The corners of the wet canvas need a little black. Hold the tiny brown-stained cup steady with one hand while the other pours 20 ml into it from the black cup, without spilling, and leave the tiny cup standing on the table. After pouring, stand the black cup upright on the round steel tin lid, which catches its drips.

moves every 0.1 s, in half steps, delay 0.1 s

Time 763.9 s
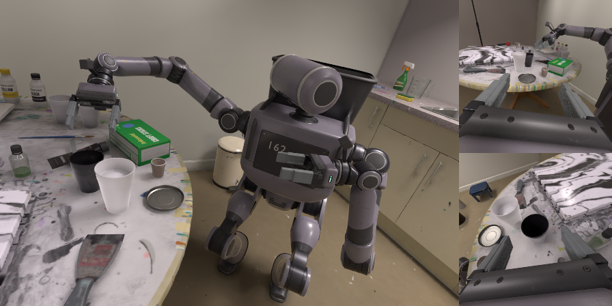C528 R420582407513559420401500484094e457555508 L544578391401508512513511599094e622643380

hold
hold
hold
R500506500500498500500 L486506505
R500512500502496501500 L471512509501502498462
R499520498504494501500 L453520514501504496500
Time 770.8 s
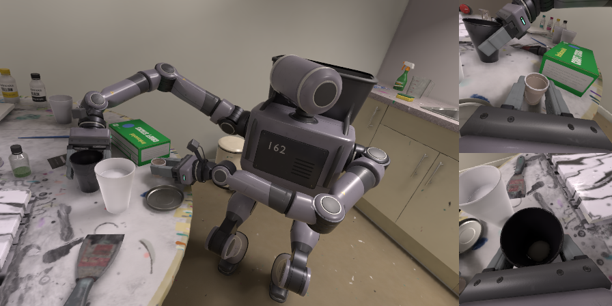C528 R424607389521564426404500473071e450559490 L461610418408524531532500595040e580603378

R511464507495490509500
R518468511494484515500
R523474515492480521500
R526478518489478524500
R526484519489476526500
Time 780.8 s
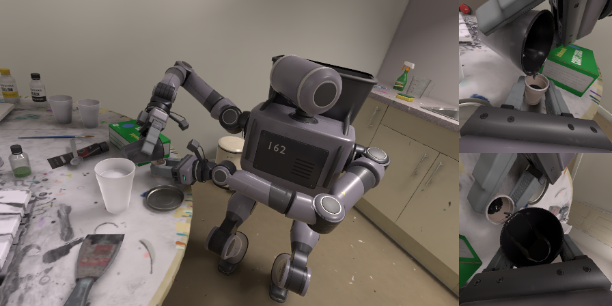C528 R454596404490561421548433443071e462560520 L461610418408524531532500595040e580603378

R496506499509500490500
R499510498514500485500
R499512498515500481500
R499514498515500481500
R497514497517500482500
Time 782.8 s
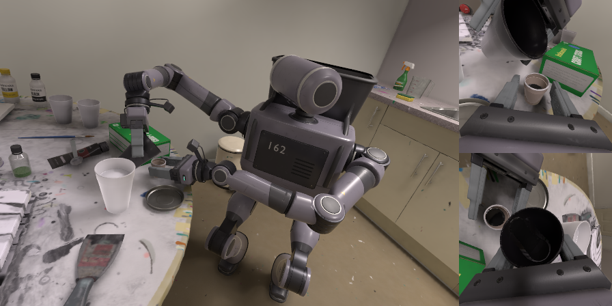C528 R453597404522579443509440420071e453561506 L461610418408524531532500595060e580603378

R506486500511512468500
R509486498511512468500 L502500499
R513486497511514468500 L514496495
R518488495510516470500 L527492491
R525494492509516475500 L544486485
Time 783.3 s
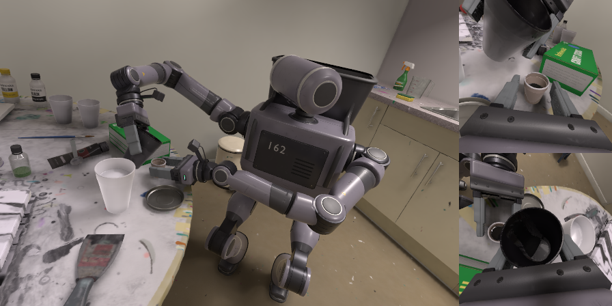C528 R455593403539576447482450415071e453558502 L463610418408524531532500595060e581604377

R530500489505516481500 L557482482
R535504485502520484500 L573476476e560502454
R536504481502524486500 L585472471e571500451
R534504476504528485500 L591470469e580496451
R529504477505532483500 L591472471e581488456
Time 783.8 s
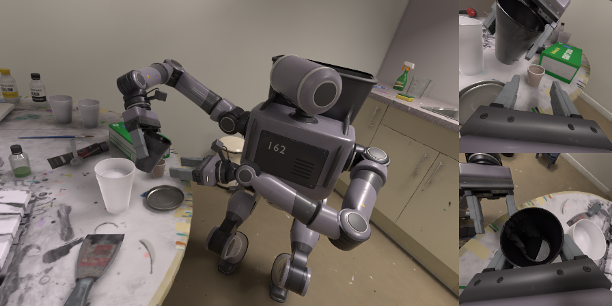C528 R464593400543570443458460419071e454557502 L480605412408524531531500595060e595606366

R523502477503532482500 L584474473
R518500478502532484500 L570476478
R517502478505532483500 L550484485
R516502479505532483500 L532488490499502502500
R514504481503532482500 L514494495
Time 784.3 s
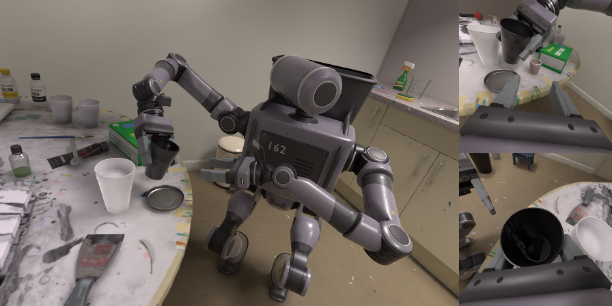C528 R470594393535567434430472435071e457550501 L500598405408524531531500595060e614604358

R513504483503532482500 L504498499500500500500
R511504484505532483500
R510506486505532483500
R510510486502532484500 L500502500
R508516488502530484500
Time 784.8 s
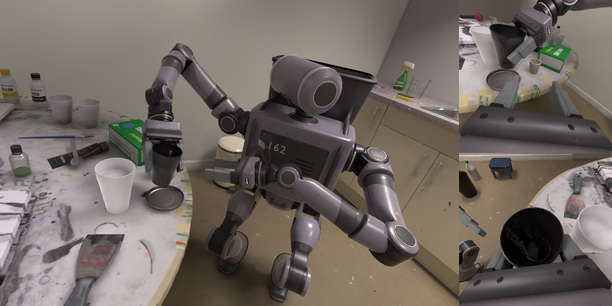C528 R473595389524565428410488459071e463541498 L502597405408523531532500595060e616603357

R505524491504526486500
R504532493503520490500
R504538495502512494500
R501540498
R500532500
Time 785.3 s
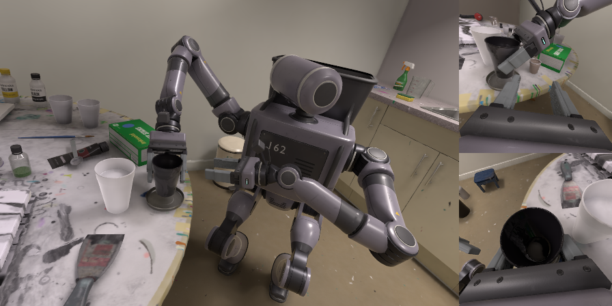C528 R475602386515564425402499479071e467534492 L502598405408523531532500595060e616603357

R500522500500500500500
R500510500
hold
hold
hold
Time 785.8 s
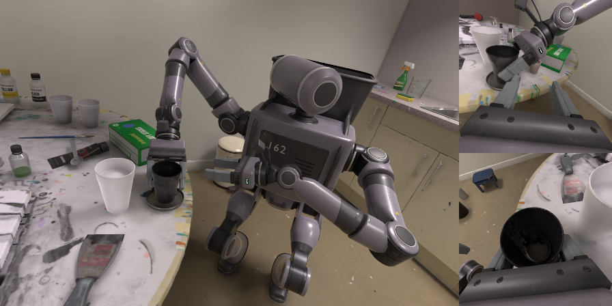C528 R475607386515564424402499480071e465536490 L502598405408523531532500595060e616603357

hold
hold
hold
hold
hold
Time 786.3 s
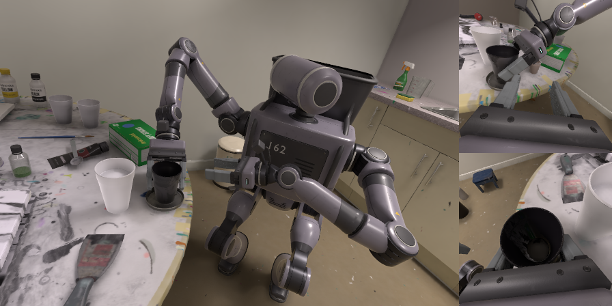C528 R475607386515564424402499480071e465536490 L502598405408523531532500595060e616603357

hold
hold
hold
R500500500500500500500
hold
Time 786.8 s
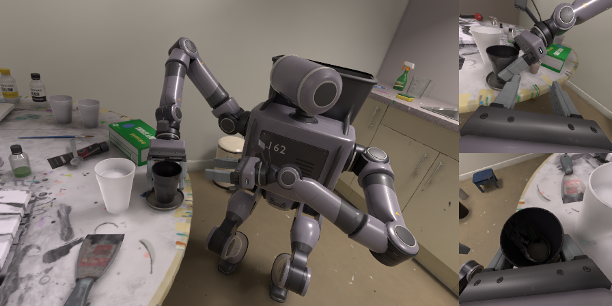C528 R475607386515564424402499480071e465536490 L502598405408523531532500595060e616603357

hold
hold
hold
R500500500500500500518
hold
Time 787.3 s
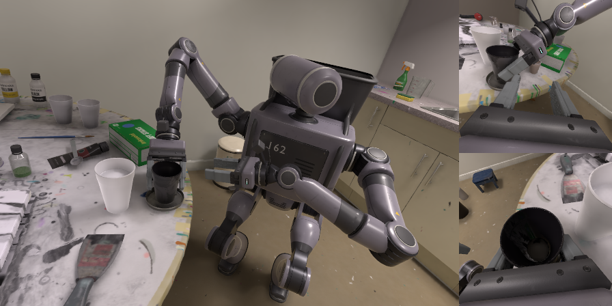C528 R475607386515564424402499480071e465536490 L502598405408523531532500595060e616603357

hold
hold
hold
hold
R498498506
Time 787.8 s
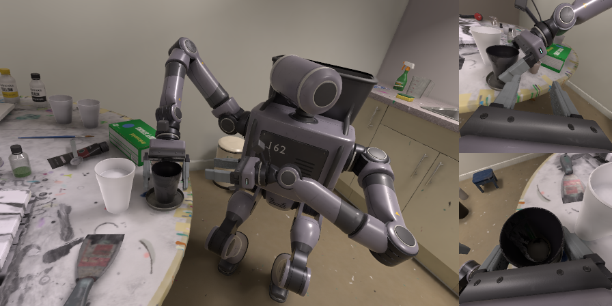C528 R475607386515564424402499480089e465536490 L502598405408523531532500595060e616603357

R498492514
R495482526
R492470535
R490458545502500501500
R489448555
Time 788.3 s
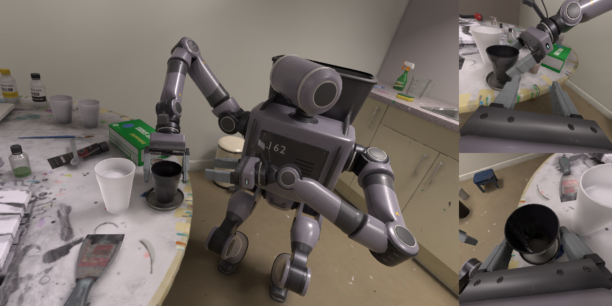C528 R474603391515563424402499480089e467536498 L502598405408523531532500595060e616603357

R488448559
R490454553
R493464542
R494474529
R496484515
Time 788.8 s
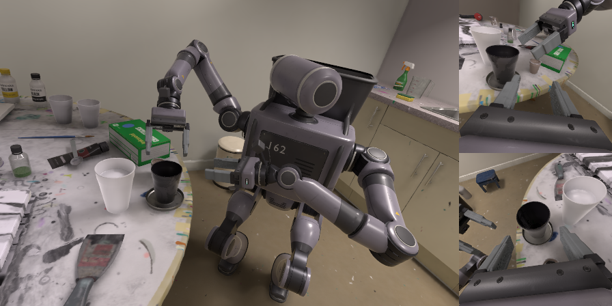C528 R471590405515564425402499480089e475538516 L502598405408523531532500595060e616603357

R498494506
hold
hold
hold
hold
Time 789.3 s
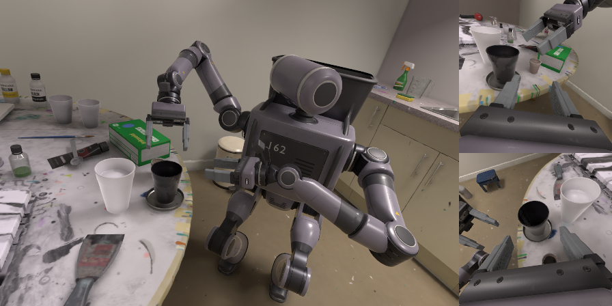C528 R470588407515564425402499480089e476539518 L502598405408523531532500595060e616603357

hold
hold
hold
hold
hold
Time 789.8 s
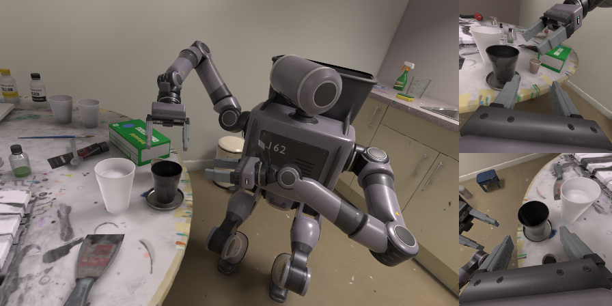C528 R470588407515564425402499480089e476539518 L502598405408523531532500595060e616603357

hold
hold
hold
hold
hold
